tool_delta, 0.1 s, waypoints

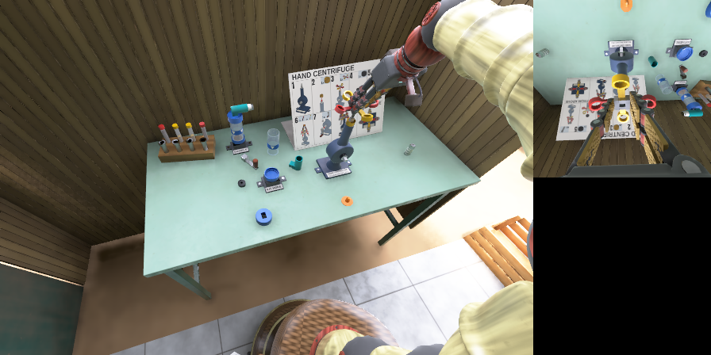R 275 402 554, -13 89 44, -96 0 -28, 31. Base. Camera 710, 0 81 58, 100 0 0

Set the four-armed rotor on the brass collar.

R501501502500500500489 B500500500
